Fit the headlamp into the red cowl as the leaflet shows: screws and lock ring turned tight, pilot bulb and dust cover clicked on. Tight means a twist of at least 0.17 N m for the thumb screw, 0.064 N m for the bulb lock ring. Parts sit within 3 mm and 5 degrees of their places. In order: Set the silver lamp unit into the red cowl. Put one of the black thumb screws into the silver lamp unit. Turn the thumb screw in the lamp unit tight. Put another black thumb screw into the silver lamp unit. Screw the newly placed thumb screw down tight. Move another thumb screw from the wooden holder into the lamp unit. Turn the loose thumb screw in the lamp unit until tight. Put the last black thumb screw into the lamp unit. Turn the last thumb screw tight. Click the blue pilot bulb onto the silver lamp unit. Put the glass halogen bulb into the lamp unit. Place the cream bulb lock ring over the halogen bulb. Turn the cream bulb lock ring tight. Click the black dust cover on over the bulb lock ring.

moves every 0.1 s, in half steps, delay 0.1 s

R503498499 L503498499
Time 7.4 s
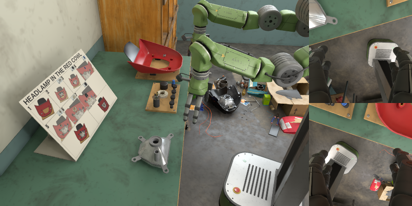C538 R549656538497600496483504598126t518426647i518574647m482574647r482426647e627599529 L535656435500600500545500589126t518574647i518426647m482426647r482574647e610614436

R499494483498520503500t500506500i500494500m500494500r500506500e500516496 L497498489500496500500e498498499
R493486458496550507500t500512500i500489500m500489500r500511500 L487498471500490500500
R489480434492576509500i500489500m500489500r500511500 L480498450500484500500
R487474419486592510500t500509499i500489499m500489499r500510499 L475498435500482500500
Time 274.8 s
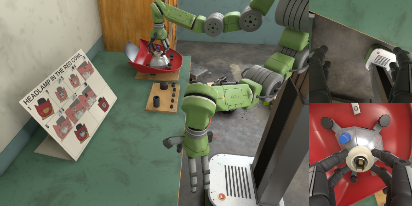C538 R500662575500600500589500454043t519470646i518529646m482528646r482471646e571612546 L521655364500600500481500598126t518574647i518426647m482426647r482574647e581611410

Rt500498500i500502500m500501500r500499500
Ri500502499m500502499r500498499
Rt500498500i500503500m500503500r500498500
Rt500497500i500503500m500504500r500497500
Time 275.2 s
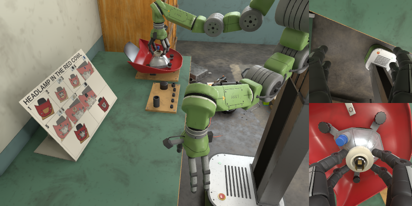C538 R500662575500600500586500448048t519467646i518531646m482530646r482468646e571612546 L521655364500600500481500598126t518574647i518426647m482426647r482574647e581611410

Rm500503500
Rt500499500
Ri500502500m500503500
R502498501500476500500i500502500r500499500
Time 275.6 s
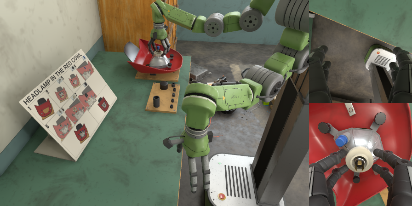C538 R500662575500600500586500449053t519465646i518534646m482533646r482465646e571612546 L521655364500600500481500598126t518574647i518426647m482426647r482574647e581611410

R502498501500436500500
R502498501500406500500t499499500
R503500499500394500500
R504500500500392500500
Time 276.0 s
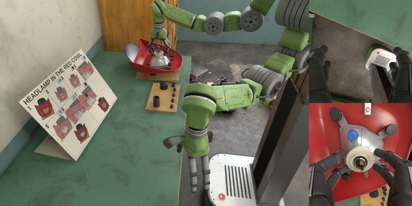C538 R500662576500600500600500494055t519464646i518535646m482535646r482465646e571611546 L521655364500600500481500598126t518574647i518426647m482426647r482574647e581611410

R502498501499392502500
R502498501499416502500t500505500i500495500m500495500r500505500
R502498501500458500500t500511500i500489500m500489500r500511500
R503500499500488500500t500508500i500493500m500493500r500507500
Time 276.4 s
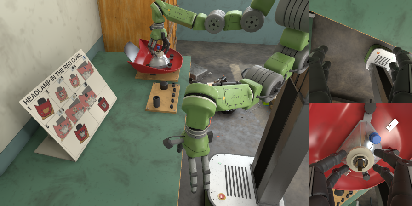C538 R500663576500600500583500556051t518466646i518533646m482533646r482467646e571608546 L521655364500600500481500598126t518574647i518426647m482426647r482574647e581611410

R502498501t500503499i500495499m500495499r500505499
Rt500506498i500489497m500491497r500509497
Rt500510497i500483495m500485496r500515496
R502498501500520500500i500485496
R502498501500556500500m500487497
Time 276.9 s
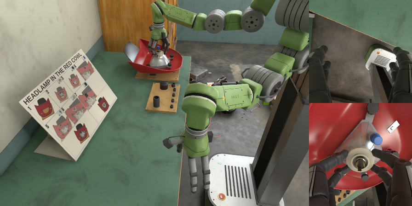C538 R500663576500600500582500558044t518469646i518529646m482528646r482471646e571608546 L521655364500600500481500598126t518574647i518426647m482426647r482574647e581611410

R502496501500584500500
R502498501500594500500
R502498501502594501500
R504496500502594501500
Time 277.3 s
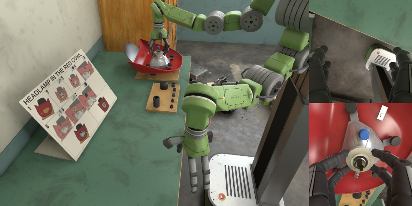C538 R500663575500600499599500511044t518470646i518529646m482528646r482471646e571610547 L521656364500600500481500598126t518574647i518426647m482426647r482574647e581611410

R504496500500574500500
R503498502500540500500
hold
Rm500490498r500511497
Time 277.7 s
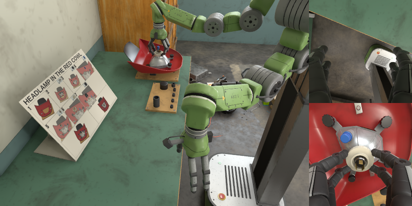C538 R500662575500600500593500462044t518469646i518529646m482526645r482473646e571612546 L521655364500600500481500598126t518574647i518426647m482426647r482574647e581611410

hold
Rt500505499i500493499m500495499r500506499
Rt499500500i500499500m500499500r500501500
Rt500499500i500501500m500501500r500499500
Rt500499500i500502500m500502500r500498500
Rt500498500i500502500m500502500r500498500
Rt500498500i500503500m500503500r500498500
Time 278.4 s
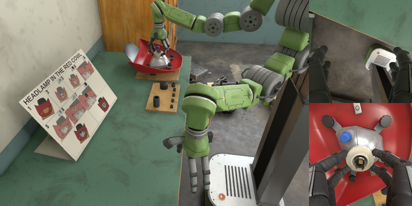C538 R500662575500600500592500461048t518467646i518531646m482528646r482471646e571612546 L521656364500600500481500598126t518574647i518426647m482426647r482574647e581611410

Rt500497500i500503500m500504500r500497500
R504500500t500499500m500504500
Rm500502500r500498499
hold
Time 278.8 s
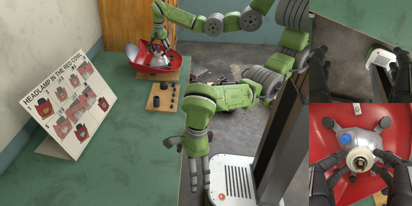C538 R500662576500600500592500461053t518465646i518533646m482532646r482467646e571612546 L521655364500600500481500598126t518574647i518426647m482426647r482574647e581611410

R501484498t500501500i500498500m500499501r500502500
R502458497t500505499i500492499m500493499r500508499
R504444474500506500500t500502500i500499500m500501501r500500501
R510448435498516499500
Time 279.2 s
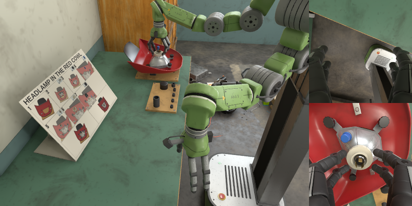C538 R500659575500600500592500461050t518466646i518532646m482531646r482469646e571611546 L521655364500600500481500598126t518574647i518426647m482426647r482574647e581611410

R514464402498522499500m500504501r500496501
R515482385500524500500
R515496377500524500500
R516500376498526499500
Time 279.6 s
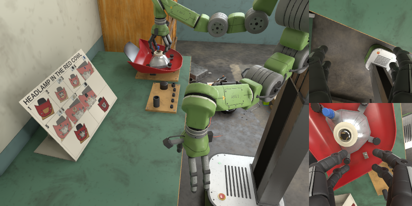C538 R502651558499600500586501449049t518467646i518532646m482533647r482467647e574611538 L522655364500600500481500598126t518574647i518426647m482426647r482574647e581611410

R515502377498526499500
R516508380498526499500
R515524389498524499500
R514550405498524499500
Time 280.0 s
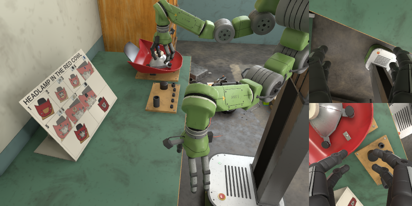C538 R504652532499600501575501434049t518467646i518532646m482533647r482467647e578614528 L521656364500600500481500598126t518574647i518426647m482426647r482574647e581611410

R510572435498522499500
R506582471498520499500
R503576495497516501500
R502560504499512502500
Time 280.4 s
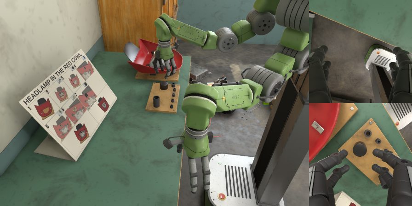C538 R506665518501600501564500423049t518467646i518532646m482533647r482467647e580623523 L521656364500600500481500598126t518574647i518426647m482426647r482574647e581611410

R502538504499508502500
hold
R502502501
Re507472500
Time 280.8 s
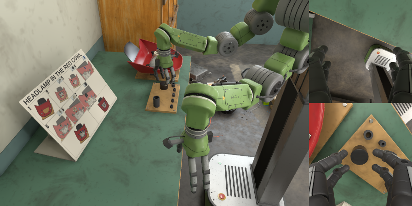C538 R506674518500600500558500419049t518467646i518532646m482533647r482467647e581628523 L521655364500600500481500598126t518574647i518426647m482426647r482574647e581611410

hold
R501506503
R500520504
R500528504502502501500
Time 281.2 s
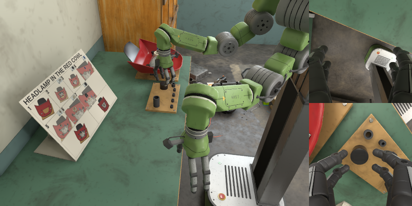C538 R506675518500600500559500419049t518467646i518532646m482533647r482467647e581628523 L521656364500600500481500598126t518574647i518426647m482426647r482574647e581611410

R501526503501502503500
R502518501
hold
hold
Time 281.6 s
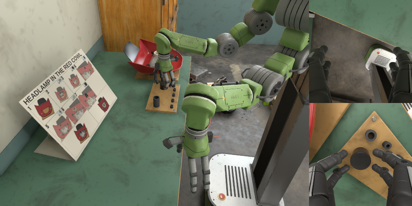C538 R505680518500600500558500419049t518467646i518532646m482533647r482467647e582629523 L521656364500600500481500598126t518574647i518426647m482426647r482574647e581611410

hold
Rt500505500i500495500m500494500r500506500
Rt500511500i500489500m500489500r500511500
Rt500511500i500489500m500488500r500512500
Rm500493500r500508500
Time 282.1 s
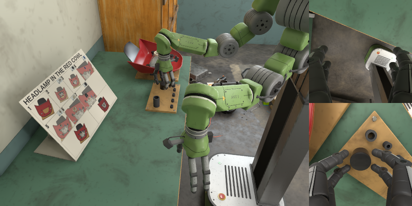C538 R505680518499600500558501419041t518472646i518529646m482528647r482471647e582630523 L521656364500600500481500598126t518574647i518426647m482426647r482574647e581611410

Rt500505498i500492498m500490497r500509497
Rt500513495i500481493m500480492r500519492
Rt500521491i500470486m500469485r500529486
Rt500519493i500474489m500474489r500525490
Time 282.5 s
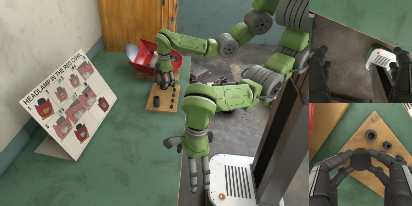C538 R505680518499600500558501419026t518479646i518521646m482520646r482480645e582630523 L521656364500600500481500598126t518574647i518426647m482426647r482574647e581611410

Rt500514495i500481493m500481493r500519493
hold
hold
R503476502
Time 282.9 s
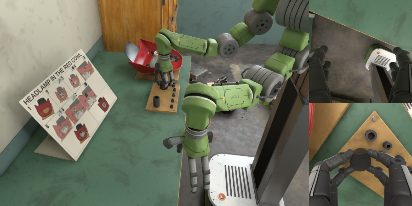C538 R505680518499600500558501419024t519480645i518520645m482519645r482481645e582630523 L521656364500600500481500598126t518574647i518426647m482426647r482574647e581611410

R503448502
R502412501t499514495i500479492m500480492r500520492
R501390503t499517493i500476490m500477490r500523490
R499380516t499519492i500473488m500474488r500526488
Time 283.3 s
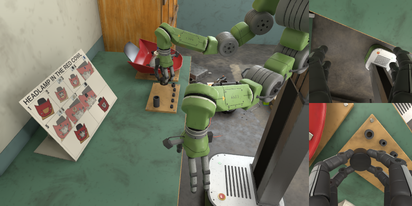C538 R505671518499600500558501419024t519480645i518520645m482519645r482481645e581627523 L521656364500600500481500598126t518574647i518426647m482426647r482574647e581611410

R498386537t500520491i500472487m500472487r500528487
R496416575t500520492
R492450608r500527488
R489478627
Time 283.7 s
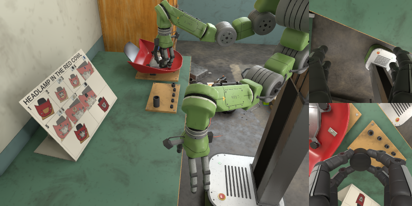C538 R505649525499600500558501419022t519482645i518519645m482519645r482481645e577614526 L522656364500600500481500598126t518574647i518426647m482426647r482574647e581611410

R487492634
R489498632
R489498627
R491498617
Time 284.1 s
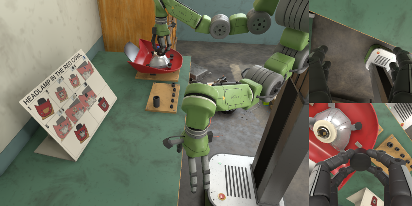C538 R502646552500600500558500419022t520482645i518519645m482519645r482481645e573610536 L521655364500600500481500598126t518574647i518426647m482426647r482574647e581611410

R493500599
R495510572
R496518547
R500516523t498518492i501472486m501472487r501528487
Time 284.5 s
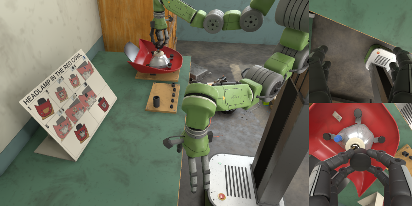C538 R500647573500600499558500419022t520482645i518519645m482519645r482481645e569608546 L521655364500600500481500598126t518574647i518426647m482426647r482574647e581611410

Ri501472486m501472487r501528487
R503498499i501472486m501472487r501527487
Ri501472487m501472487r501527488
Ri501472487m501472487r501527488
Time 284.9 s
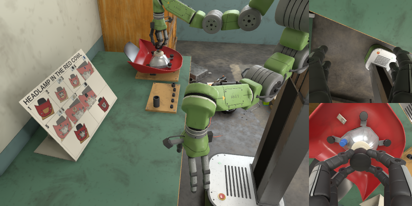C538 R500649576499600500558500419022t519481645i518519645m482519645r482481645e569609548 L521655364500600500481500598126t518574647i518426647m482426647r482574647e581611410

Ri501472487m501472487r501527488
R503508499i501472487m501472487r501527488
R501524498i502472487m502472487r502527488
R501534498i502472487m502472487r502527488
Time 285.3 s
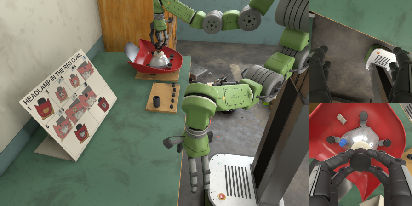C538 R500650576499600500558501419022t519481645i518519645m482519645r482481645e569609547 L521655364500600500481500598126t518574647i518426647m482426647r482574647e581611410

R501534498501500498500i502472487m502472487r502527488
R503524499i502472487m502472487r502527488
R503512499i502472487m502472487r502527488
Ri502472487m502472487r502527488
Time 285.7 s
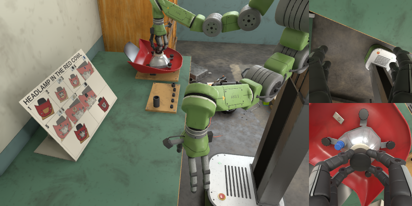C538 R500657576500600501558500418022t519481645i518519645m482519645r482481645e569612547 L521655364500600500481500598126t518574647i518426647m482426647r482574647e581611410

Ri502472487m502472487r502527488
Ri502472487m502473487r502527488
R502504501t499529484i502458473m502458474r502542474
R502508501t499539473i501448457m501447457r501553458
R503514499t498539473i501447456m501447456r501553457
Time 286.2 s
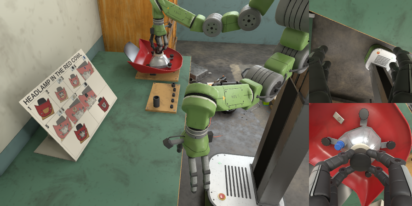C538 R500657576500600501558500419021t519482645i518519645m482518645r482482645e569613547 L522655364500600500481500598126t518574647i518426647m482426647r482574647e581611410

R504518500i501447455m501447455r501553456
R504522500i501447455m501447455r501553456
R503528502t498537475i501447456m501447456r501553457
R502532501m500447455r500553456
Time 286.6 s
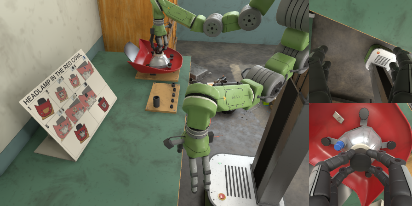C538 R500657576499600501558501418020t520483644i518519644m482518645r482482645e569613547 L522655364500600500481500598126t518574647i518426647m482426647r482574647e581611410

R503536499
hold
R502538501
R502528501
R503512499
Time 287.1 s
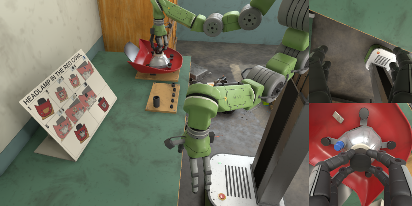C538 R500657576499600500558501418020t520483644i518519644m482518645r482482645e569613547 L522655364499600500481500598126t518574647i518426647m482426647r482574647e581611410

R503504499
R503502499
hold
hold
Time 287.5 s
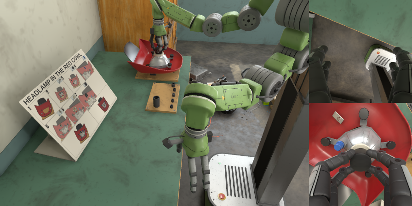C538 R500657576500600500558500418020t520483644i518519644m482518645r482482645e569613547 L521655364500600500481500598126t518574647i518426647m482426647r482574647e581611410

hold
R503498499
R503494499
R503492499
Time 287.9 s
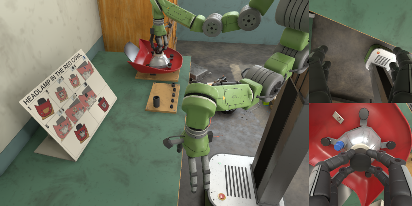C538 R500657576500600500558500418020t520483644i518519644m482518645r482482645e569613547 L521655364500600500481500598126t518574647i518426647m482426647r482574647e581611410

hold
hold
Rt499530482i500455470m500455469r500544470
Rt499511495i500482493m500482493r500518493
Rt500499500i500500501m500501500r500500501
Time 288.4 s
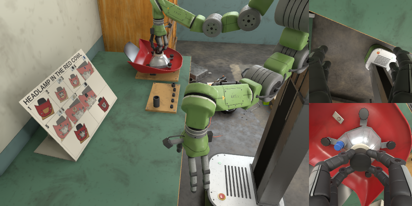C538 R500657576500600500558500418020t520483644i518519645m482518645r482482645e569613547 L521655364500600500481500598126t518574647i518426647m482426647r482574647e581611410

Rt499499500i500501500r500499500
Rt499499500i500502500m500502500r500499500
Rt499499499i500502499m500501499r500499499
Rt499495500i500505500m500506500r500494500
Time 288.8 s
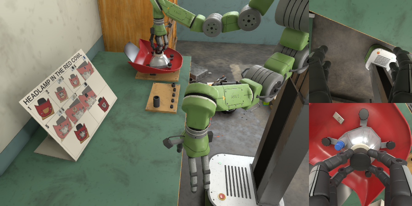C538 R500656576500600500558500418026t520480645i518522645m482521646r482479646e569613547 L521655364500600500481500598126t518574647i518426647m482426647r482574647e581611410

Rt499491501i500508500m500509500r500491500
Rt499489502i500508501m500510501r500491501
Rt499493502i500505501m500506501r500495501
R502496501t500498501m500502501
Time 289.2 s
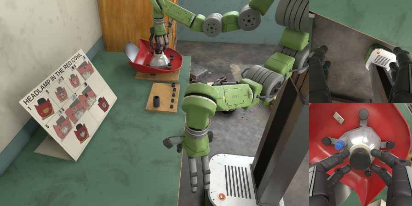C538 R500656576500600501558500419043t519470646i518529646m482530646r482470646e569612547 L522655364500600500481500598126t518574647i518426647m482426647r482574647e581611410

R502476501
R502450504501500503500t500501500
R508428514507500516500
R513418529511500531500
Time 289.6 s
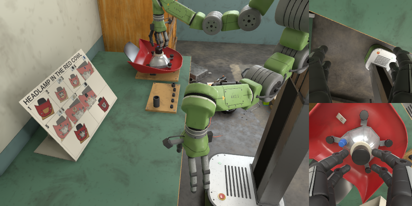C538 R499650576498600501558502419045t519469646i518530646m482531647r482469647e569610547 L521655364500600500481500598126t518574647i518426647m482426647r482574647e581611410

R515424540514500535500
R514436546512500533500
R511452542510500525500
R508466533507500519500
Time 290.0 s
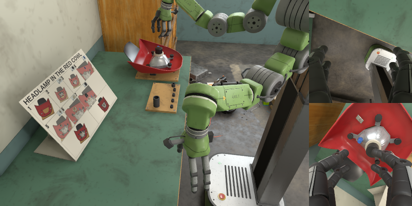C538 R501635584474596511555523420045t519469646i518530646m482531647r482469647e576613548 L522655364500600500481500598126t518574647i518426647m482426647r482574647e581611410

R504480519505500510500
hold
hold
hold
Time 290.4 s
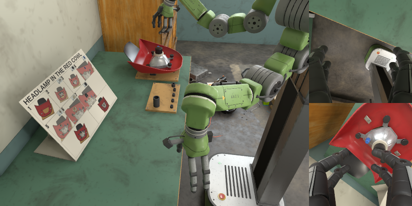C538 R502631588469594513553529421045t519469646i518530646m482531647r482469647e578614549 L521655364500600500481500598126t518574647i518426647m482426647r482574647e581611410

hold
hold
hold
hold
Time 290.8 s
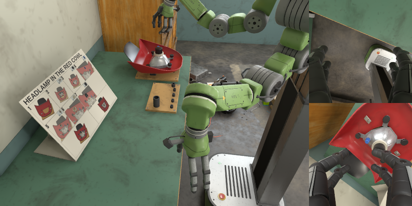C538 R502631588469594514553529421045t519469646i518530646m482531647r482469647e578614549 L522655364500600500481500598126t518574647i518426647m482426647r482574647e581611410

hold
hold
hold
hold
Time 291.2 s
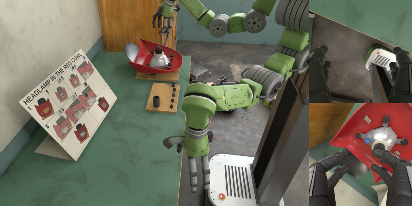C538 R502631588469594513553529421045t519469646i518530646m482531647r482469647e578614549 L521655364500600500481500598126t518574647i518426647m482426647r482574647e581611410

done
